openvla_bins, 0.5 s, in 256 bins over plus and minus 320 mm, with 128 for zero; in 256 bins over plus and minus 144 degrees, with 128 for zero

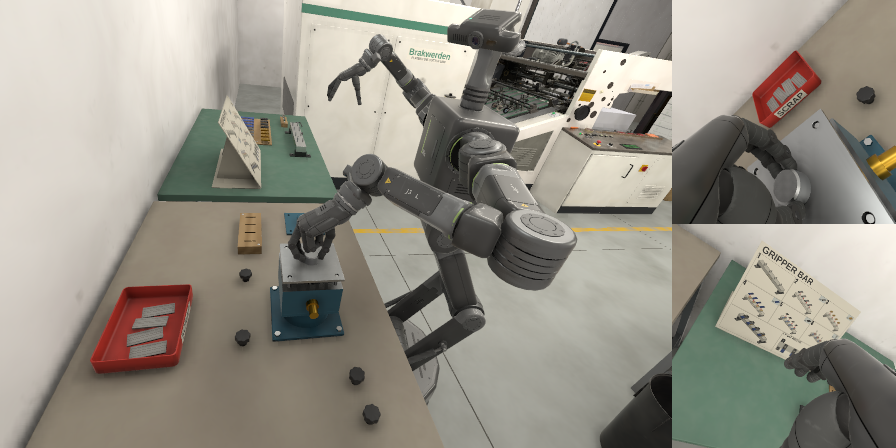R 35 -488 1267, -13 83 54, -99 -12 -5, 96, tips 15 -12 123, 21 106 124, 4 106 125, -13 107 122, -28 104 102. L -55 68 722, -13 89 44, 97 1 26, 27, tips 15 -26 124, 24 -68 126, 7 -68 125, -10 -43 56, -22 -42 51. Base. Camera 641, 13 -83 -54

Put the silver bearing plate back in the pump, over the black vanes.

128 128 128 128 128 128 255 128 128 128 128 128 128 128 128 128 128 128 128 128 128 128 128 130 129 128 128 128 32 128 128 128 128 128 128 128 128 128 128 128 128 128 128 128 128 128 128
